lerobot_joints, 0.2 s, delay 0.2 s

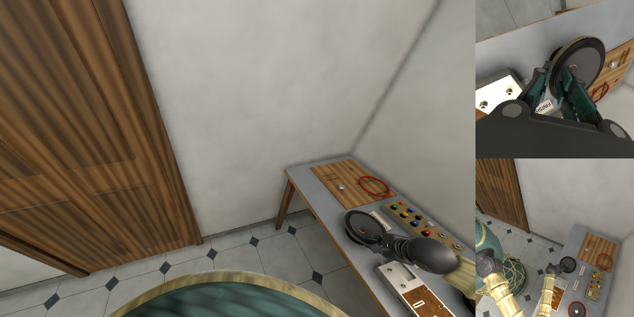R joints 110 96 46 137 46 58 -32, 518 -451 103, 49 -3 -87, 87 -5 49, 20. Torso joints 719. Base. Camera 132 19 777, 74 18 -65, 24 -97 0
{"j1.pos": 110.4, "j2.pos": 96.2, "j3.pos": 46.4, "j4.pos": 137.3, "j5.pos": 45.7, "j6.pos": 58.2, "j7.pos": -32.1, "grip.pos": 18, "t1.pos": 719.4, "forward.pos": 0.0, "left.pos": 0.0, "turn_left.pos": 0.0}

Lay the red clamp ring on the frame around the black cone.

{"j1.pos": 110.9, "j2.pos": 96.5, "j3.pos": 46.8, "j4.pos": 137.5, "j5.pos": 47.0, "j6.pos": 58.9, "j7.pos": -31.2, "grip.pos": 18, "t1.pos": 719.4, "forward.pos": 0.1, "left.pos": 0.0, "turn_left.pos": 0.0}
